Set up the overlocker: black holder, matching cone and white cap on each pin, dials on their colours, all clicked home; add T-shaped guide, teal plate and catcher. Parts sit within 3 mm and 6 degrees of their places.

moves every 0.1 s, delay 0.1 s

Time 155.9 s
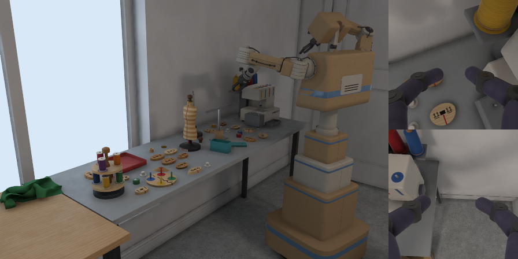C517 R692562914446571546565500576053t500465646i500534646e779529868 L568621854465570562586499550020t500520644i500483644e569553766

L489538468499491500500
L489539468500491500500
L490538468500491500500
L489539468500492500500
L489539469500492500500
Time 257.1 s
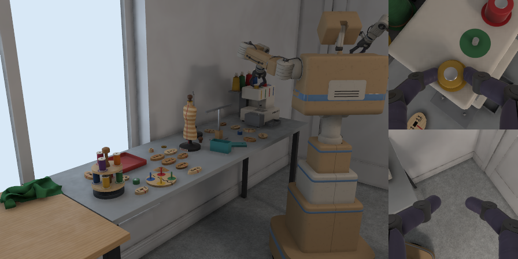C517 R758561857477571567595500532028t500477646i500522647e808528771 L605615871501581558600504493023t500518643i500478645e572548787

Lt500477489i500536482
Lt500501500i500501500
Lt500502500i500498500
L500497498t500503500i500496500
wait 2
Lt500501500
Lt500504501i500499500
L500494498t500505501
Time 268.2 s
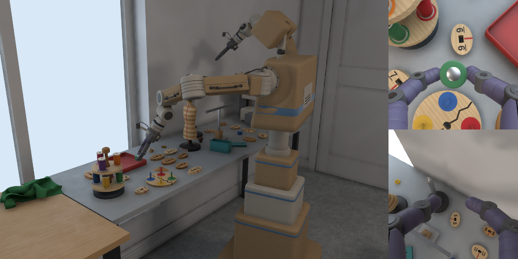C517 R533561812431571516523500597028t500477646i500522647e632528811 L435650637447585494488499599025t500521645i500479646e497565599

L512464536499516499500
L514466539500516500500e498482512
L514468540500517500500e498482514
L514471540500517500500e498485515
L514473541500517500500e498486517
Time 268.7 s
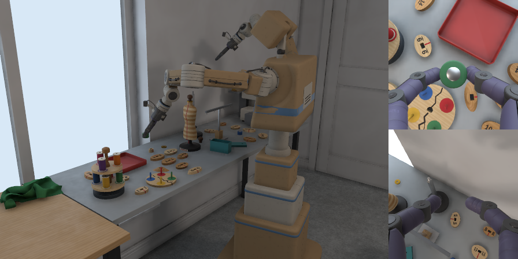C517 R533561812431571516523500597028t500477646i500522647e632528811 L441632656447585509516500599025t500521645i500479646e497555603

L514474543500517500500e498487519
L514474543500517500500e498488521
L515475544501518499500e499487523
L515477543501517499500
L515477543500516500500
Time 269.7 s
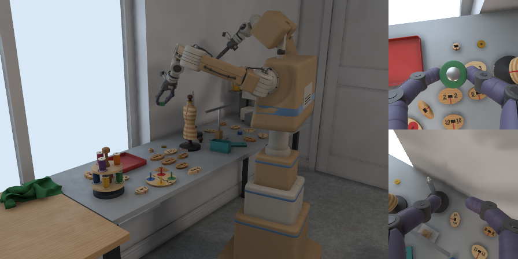C517 R533561813431571516523500597028t500477646i500522647e632528811 L457605708464585539573500568025t500521645i500479646e497541629

L513482539501511501500
L510488529501508501500
L507493518501505500500
L503496507
L501499500
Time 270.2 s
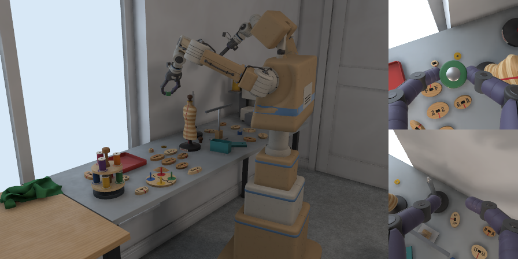C517 R533562813431571516523500597028t500477646i500522647e632528811 L463597727472585545585500553025t500521645i500479646e501537644

hold
hold
hold
hold
L500499496
hold
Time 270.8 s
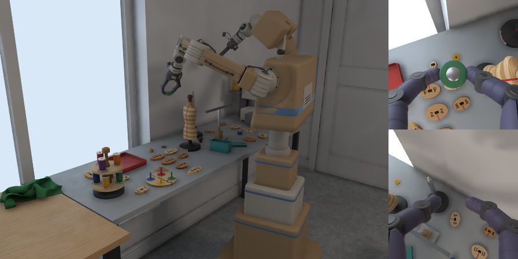C517 R533561813431571516522500597028t500477646i500522647e632528811 L463597728472585545585500553025t500521645i500479646e501538644

hold
hold
hold
B499497499
B498492496
B497485493
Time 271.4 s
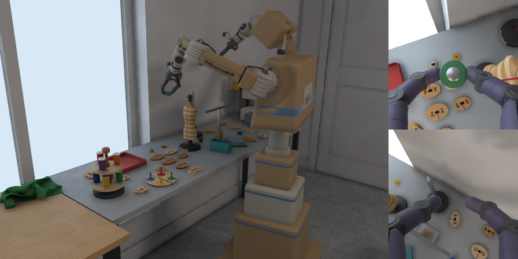C517 R533561813431571516523500597028t500477646i500522647e632528811 L463597727472585545585500553025t500521645i500479646e502538644

B496479491
B495473488
B494468485
L502499500 B493464483
B492459481
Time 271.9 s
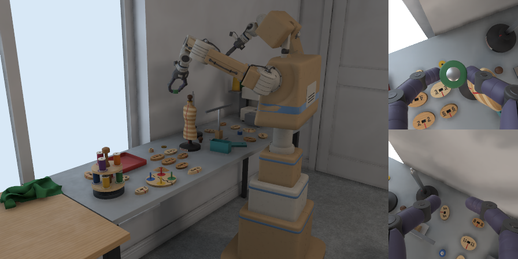C517 R545561824432571518526500597028t500477646i500522647e646528820 L472597741473585546586500550025t500521645i500479646e508538658

B490453478
B489450477
B489446475
B488444473
B488442473
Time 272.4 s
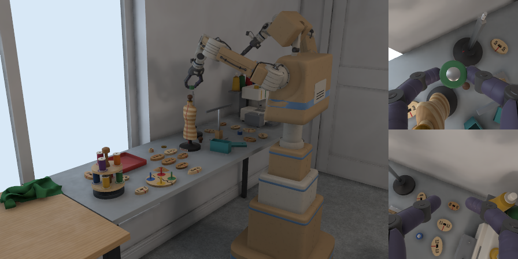C517 R577561850434571524535500594028t500477646i500522647e675528836 L496597774478585548591500542025t500521645i500479646e524538687

B487438472
B487437471
B487438471
B486438470
B487439471
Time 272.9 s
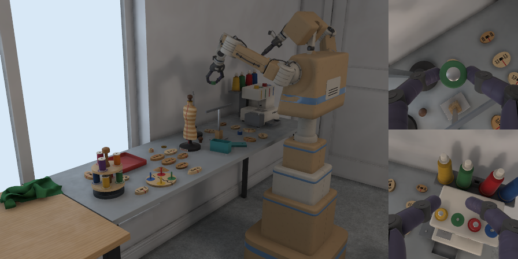C517 R619562879437571531545500589028t500477646i500522647e714528854 L530597812483585550595500532025t500521645i500479646e548538722

B487438471
B487439472
B487441473
B489447475
B489449476
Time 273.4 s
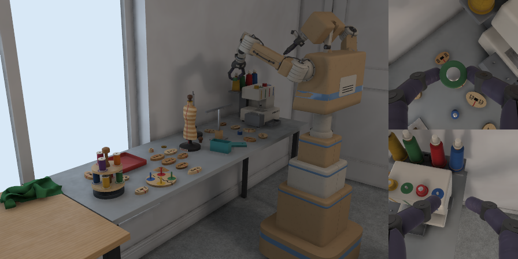C517 R663562902440571538554501584028t500477646i500522647e754528866 L567597845489585552598500521025t500521645i500479646e575538753

B490452478
B491456480
B493462482
B494468485
B494472487
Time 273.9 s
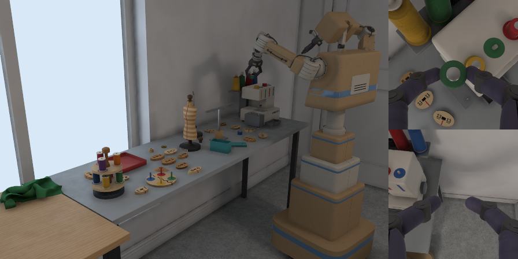C517 R697562916444571543561501579028t500477646i500522647e785528873 L597597867493585553599500513025t500521645i500479646e597538775

B495478490
B497484493
B498490495
hold
hold
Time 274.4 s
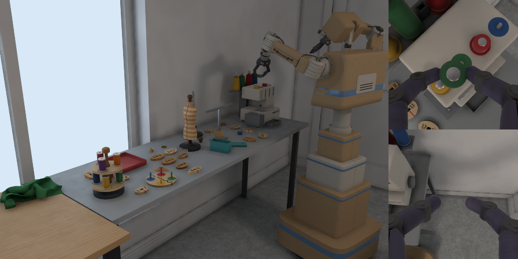C517 R712562921445571545564501577028t500477646i500522647e799528875 L611597876495585553600500510025t500521645i500479646e607538784

hold
hold
hold
hold
hold
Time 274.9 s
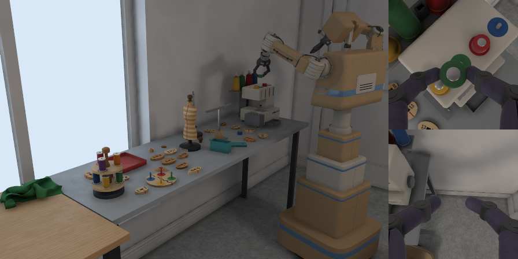C517 R712561921446571545564500577028t500477646i500522647e799528875 L611597875495585553600500510025t500521645i500479646e608538784

hold
L503506495500501500500
L506513492
L507516490500501500500
L507515490500501500500
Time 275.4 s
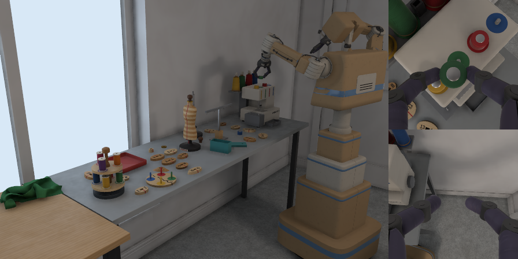C517 R712561921446571545564500577028t500477646i500522647e799528875 L612600874495585553600500509025t500521645i500479646e606539783

L504509494500501500500
hold
hold
L500499498
L500499499
L499501508
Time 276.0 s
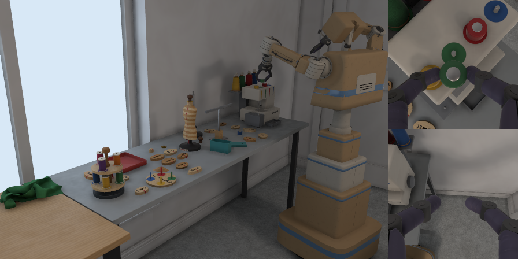C517 R712561921446571545564500577028t500477646i500522647e799528875 L614605872496585553600500508025t500521645i500479646e604541782

L499503516499501499500
L499505517
L499506514499501500500
L499509508
L500510503
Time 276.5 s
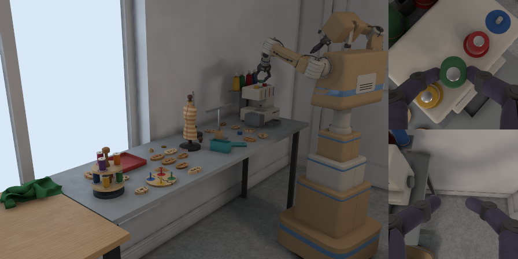C517 R712562921446571545564500577028t500477646i500522647e799528875 L613607880497586551600499506025t500521645i500479646e610543789

L500508500
L500507499
L500507499
L500506498
L500504498
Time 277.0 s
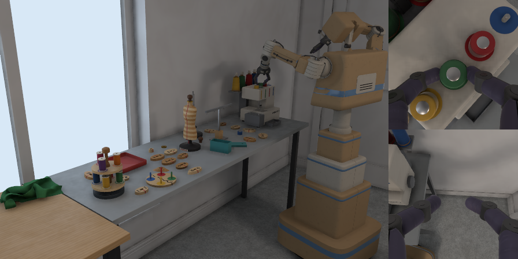C517 R712561921446571545564500577028t500477646i500522647e799528875 L613613881497586551600499506025t500521645i500480646e610546791

hold
hold
hold
hold
hold
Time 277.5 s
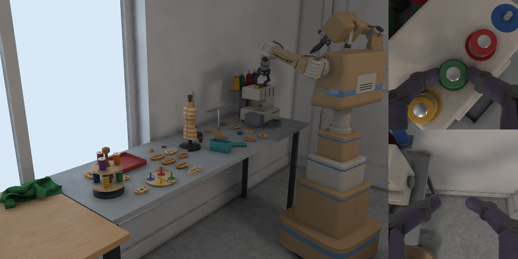C517 R712561921446571545564500577028t500477646i500522647e799528875 L613614881497586551600499506025t500521645i500480646e610547791

L500498498
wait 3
L500502498t500467482i500543474
L500505498t500457471i500555456
L500508498t500456470i500556455
L500511499i500556454
L500513499t500458472
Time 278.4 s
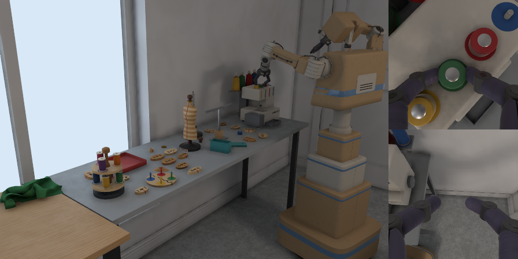C517 R712561921445571545564500577028t500477646i500522647e799528875 L613615881497586552600499506024t500519644i500479645e609548791

L499516498t500459473i500557454
L499517498
hold
hold
L499500500500500500500
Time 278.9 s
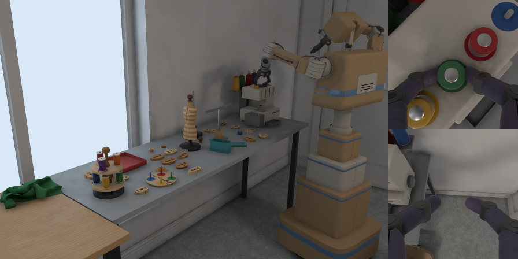C517 R712561920445571545564500577028t500477646i500522647e798528875 L614616882497585553600500506024t500519644i500479645e609549791

hold
hold
hold
hold
L499500499
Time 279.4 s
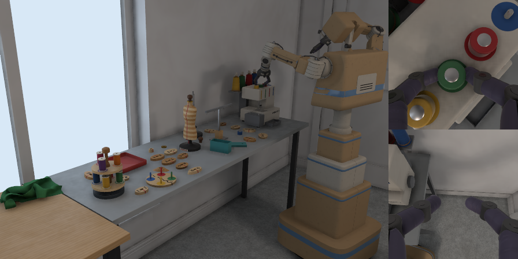C517 R712561921446571545564500577028t500477646i500522647e799528875 L614616882497585553600500506024t500519644i500479645e609549791

L499499498
hold
L499499498
L498499497498499499500
L498497497
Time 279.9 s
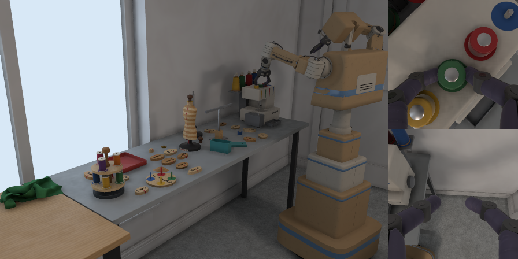C517 R712562921446571545564500577028t500477646i500522647e799528875 L614616881497585553600500506024t500519644i500479645e608548790

L498496497
L498495497
hold
hold
Lt500461476i500553461
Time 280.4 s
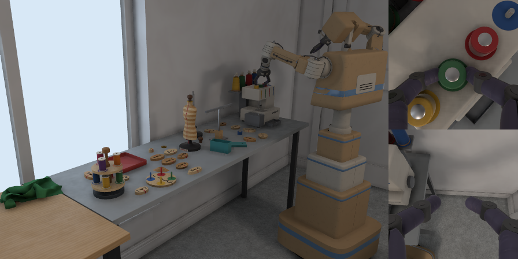C517 R712561921446571545564500577028t500477646i500522647e799528875 L613616881497586551600500506024t500520644i500479645e609548791

Lt500480492i500529488
Lt500501500i500500501
Lt500502500i500498500
L499497498t500503500i500496500
Lt500501499
hold
Lt500500499
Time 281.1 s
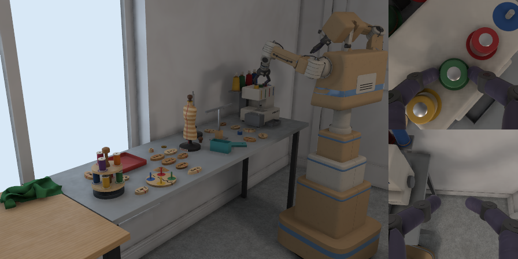C517 R712561921446571545564500577028t500477646i500522647e799528875 L613615881497586551600499507033t500525645i500475646e609547791

L500498498
L500490498
L500478497
L496471488501498500500
L489470476502495500500t500501501i500499500
L482475464502493500500t500503501i500498500
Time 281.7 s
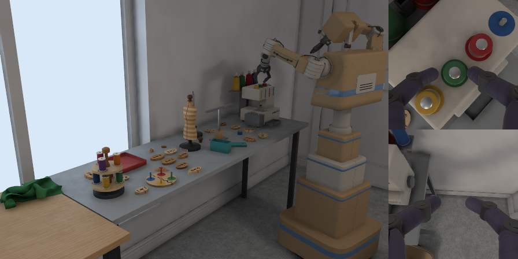C517 R712562921445571545564500577028t500477646i500522647e799528875 L612607880496585552600499508033t500525644i500475646e609543788

L478485456502492500500i500498501
L476493451502491500500t500503501i500498501
L476500451502490500500
L476508451503490501500
L477517453503490501500
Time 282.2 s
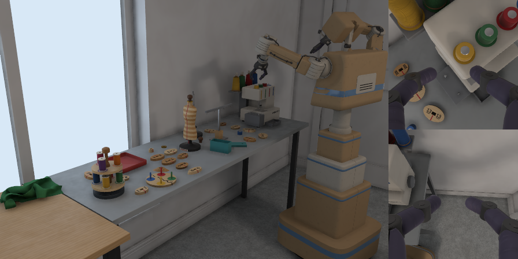C517 R712561920445571545564500577028t500477646i500522647e799528875 L602600859488583555598499522039t500528645i500473647e595540766

L479526456502489501500
L481531460502489501500
L482536463503489501500
L483539465503488501500
L485540467503489502500
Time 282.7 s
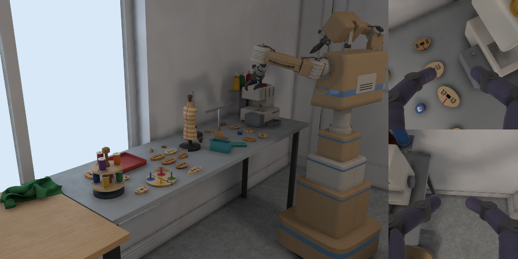C517 R712561920445571545564500577028t500477646i500522647e799528875 L589613836475579556591499541040t500529646i500472647e586551746

L487542469502489502500e496523482
L488543472502489502500e499523485
L487545473503489502500e500527483
L488545473503490502500
L488545473503491502500
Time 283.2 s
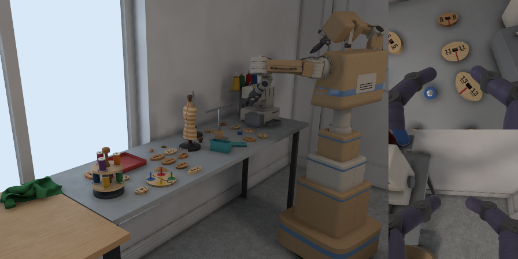C517 R712561920446571545564500577028t500477646i500522647e799528875 L580639818460575552579499561040t500529646i500472647e583565735

L489545475502491502500
L490544478502492502500
L492540483502493502500
L495531490502495502500
L498519495
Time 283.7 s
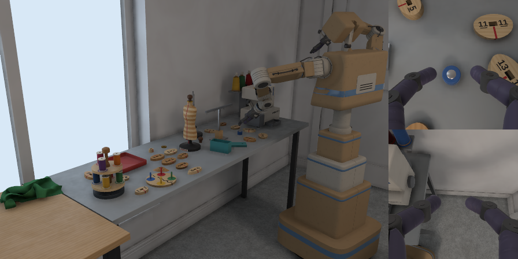C517 R712561920446571545564500577028t500477646i500522647e799528875 L574662805450572547568500573040t500529646i500472647e585579728

hold
L501499500
hold
L501499500
Le499498505
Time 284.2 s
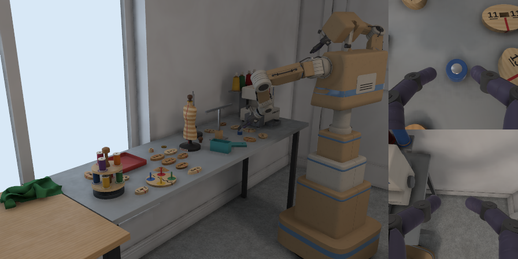C517 R712561920446571545564500577028t500477646i500522647e799528875 L573670803447571547566500575040t500529646i500472647e586582729

hold
hold
L500506503t500504500i500496500
L498514506
L496517506t500503500
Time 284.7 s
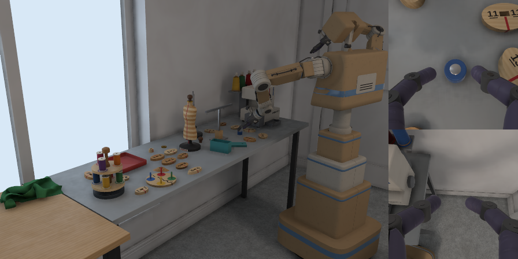C517 R712561920446571545564500577028t500477646i500522647e799528875 L573672805447571547566500575043t500530646i500471647e585582731

L495514505
L498507502
L500501500
hold
hold
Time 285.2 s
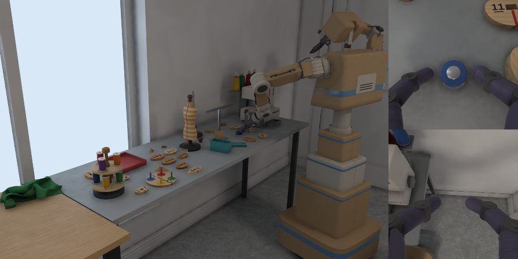C517 R712561920446571545564500577028t500477646i500522647e799528875 L571677807447571547566500575047t500532646i500469647e586586735

hold
hold
R501499499 L501498500
hold
L501499500
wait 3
Lt500495500i500505500
hold
Li500505500
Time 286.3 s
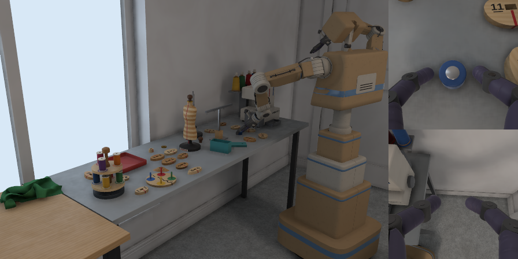C517 R712561920446571545564500577028t500477646i500522647e799528875 L571677807447571547566500575043t500530646i500470647e586586736

Lt500495500i500505500
Li500505500
Lt500496500i500505500
Lt500496500i500505500
Lt500496500i500506500
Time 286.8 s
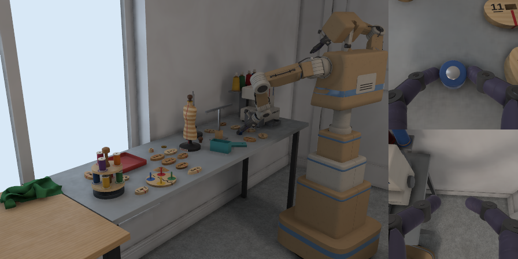C517 R712561920446571545564500577028t500477646i500522647e799528875 L571677807447571547566500575030t500523646i500477647e586586736

Lt500496499i500507498
Lt500488496i500519493
Lt500480492i500530486
Lt500479491i500531485
L501492500t500478491i500531485
L501481500500501501500
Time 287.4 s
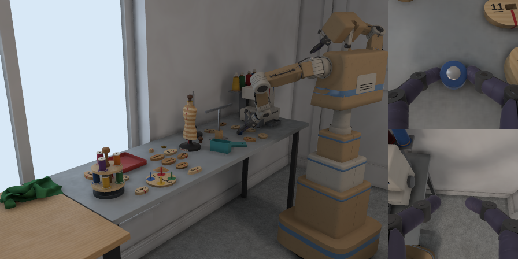C517 R712561920446571545564500577028t500477646i500522647e799528875 L571677807447571547566500575025t500522646i500480646e586586736

L504469504500503501500
L508461510500506500500
L512455516500508500500
L514455519500509500500
L515457521500509500500
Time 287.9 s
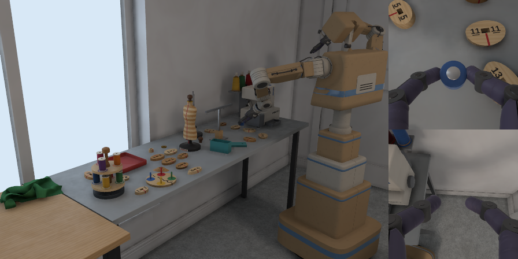C517 R712561920446571545564500577028t500477646i500522647e799528875 L574660811451571551572500569025t500521646i500480646e584578731

L516456523500510500500
L517457524500511500500e499476517
L517458524500511500500
L517458525499511500500
L518458526499512500500
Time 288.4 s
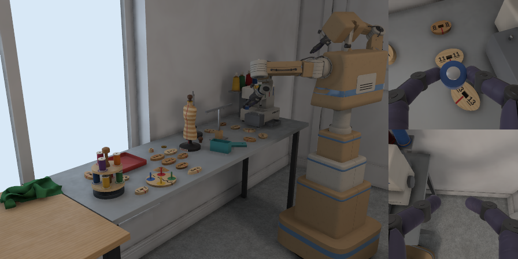C517 R712561920446571545564500577028t500477646i500522647e799528875 L583637824462570560584500554025t500521646i500480646e583566736

L518460526500512500500
L518461526500512500500
L520462528500512500500
L521464530500512500500
L522466532500513500500
